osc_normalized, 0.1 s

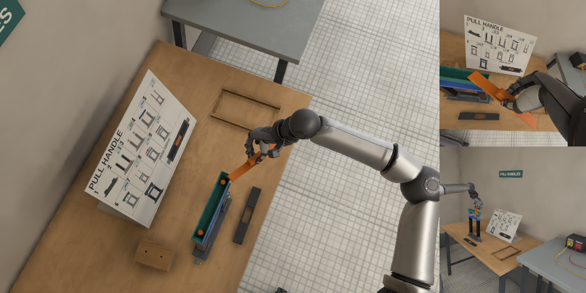R 539 -277 345, -16 44 -89, 95 -16 -25, 11, tips 13 27 105, 18 50 105, 4 51 105, -8 34 55. Base. Camera 386 81 1349, 22 -30 -93, -78 -62 1

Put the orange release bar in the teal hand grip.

[0.011, 0.162, 0.020, -0.026, -0.075, 0.126, 1.00, 0.000, 0.000, 0.000, 0.000, 0.000, 0.000, 0.000, 0.000, 0.000, 0.000, 0.000, 0.000, 0.000, 0.000, 0.000]
